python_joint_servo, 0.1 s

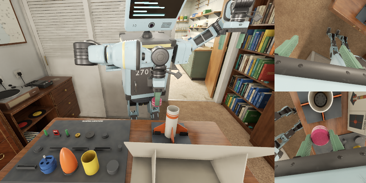R joints 118 24 -96 100 -75 88 1, 430 -72 214, -1 0 -100, 96 -28 -1, 45. L joints 3 118 42 106 -53 109 -145, 317 392 421, 0 0 -100, 0 -100 0, 110. Torso joints 500. Base. Camera 910 -275 521, -87 20 -45, 23 97 -2
right.servo_j([2.054, 0.423, -1.677, 1.753, -1.316, 1.535, 0.023])
right.gripper.move(0.045)
left.servo_j([0.047, 2.066, 0.733, 1.843, -0.917, 1.898, -2.532])
left.gripper.move(0.110)
torso.move(0.500)
base.move(0.000, 0.000, 0.000)

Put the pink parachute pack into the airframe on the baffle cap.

right.servo_j([2.069, 0.287, -1.647, 1.564, -1.287, 1.579, -0.015])
right.gripper.move(0.040)
left.servo_j([0.048, 2.066, 0.733, 1.843, -0.916, 1.897, -2.532])
